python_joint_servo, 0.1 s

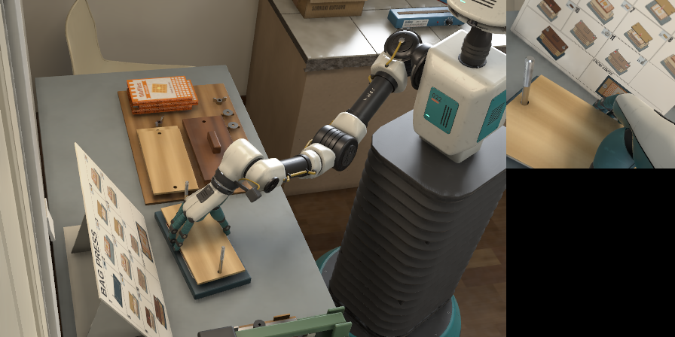R joints 63 -9 55 -13 -75 24, 737 -150 41, 2 12 -99, 96 -27 -1, 96, tips 16 -17 121, 21 112 122, 4 111 123, -13 110 120, -28 103 103. Torso joints 242. Base. Camera 1463 653 1251, -55 -51 -67, -75 65 12
arm.servo_j([1.100, -0.160, 0.962, -0.227, -1.304, 0.412])
arm.gripper.move(0.096)
arm.move_thumb(0.016, -0.017, 0.121)
arm.move_index(0.021, 0.112, 0.122)
arm.move_middle(0.004, 0.111, 0.123)
arm.move_ring(-0.013, 0.110, 0.120)
arm.move_little(-0.028, 0.103, 0.103)
torso.move(0.242)
base.move(0.000, 0.000, 0.000)

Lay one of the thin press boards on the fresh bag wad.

arm.servo_j([1.100, -0.160, 0.960, -0.227, -1.304, 0.414])
arm.move_thumb(0.016, -0.015, 0.121)
arm.move_index(0.021, 0.110, 0.122)
arm.move_middle(0.004, 0.110, 0.123)
arm.move_ring(-0.013, 0.109, 0.120)
